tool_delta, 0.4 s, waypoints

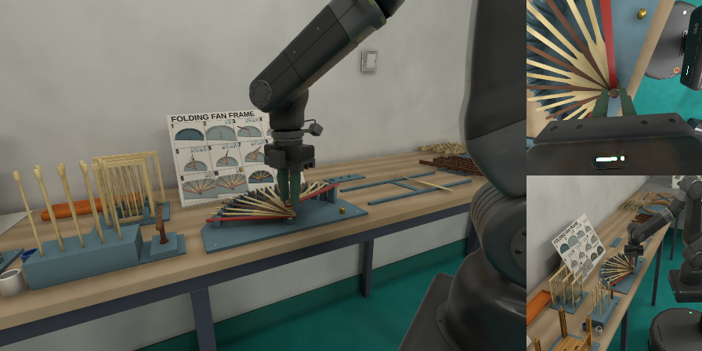R 49 202 527, 1 100 0, 65 0 -76, 21. Base. Camera 266, -2 27 96, 100 6 0

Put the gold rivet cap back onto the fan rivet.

R544525480500501501500 B500499500
